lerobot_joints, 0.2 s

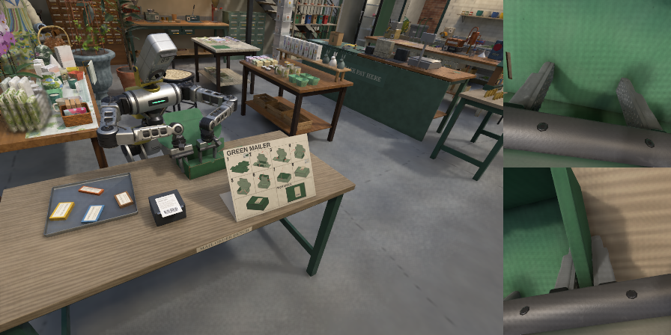R joints 86 29 -92 107 -114 87 88, 464 -83 23, 33 -6 -94, -16 -99 0, 12. L joints 86 26 -90 94 -91 89 60, 439 77 15, -4 1 -100, -15 -99 0, 75. Torso joints 297. Base. Camera 1441 -653 806, -56 61 -56, 70 71 7
{"right_j1.pos": 86.0, "right_j2.pos": 28.9, "right_j3.pos": -91.7, "right_j4.pos": 107.0, "right_j5.pos": -114.0, "right_j6.pos": 87.1, "right_j7.pos": 88.4, "right_grip.pos": 11, "left_j1.pos": 86.1, "left_j2.pos": 26.2, "left_j3.pos": -90.5, "left_j4.pos": 94.3, "left_j5.pos": -91.4, "left_j6.pos": 89.4, "left_j7.pos": 59.8, "left_grip.pos": 68, "t1.pos": 297.3, "forward.pos": 0.0, "left.pos": 0.0, "turn_left.pos": 0.0}

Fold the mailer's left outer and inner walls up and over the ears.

{"right_j1.pos": 84.3, "right_j2.pos": 28.6, "right_j3.pos": -94.0, "right_j4.pos": 107.1, "right_j5.pos": -118.5, "right_j6.pos": 84.8, "right_j7.pos": 89.8, "right_grip.pos": 9, "left_j1.pos": 85.2, "left_j2.pos": 25.7, "left_j3.pos": -91.1, "left_j4.pos": 93.0, "left_j5.pos": -91.2, "left_j6.pos": 89.2, "left_j7.pos": 59.0, "left_grip.pos": 68, "t1.pos": 295.2, "forward.pos": 0.0, "left.pos": 0.0, "turn_left.pos": 0.0}
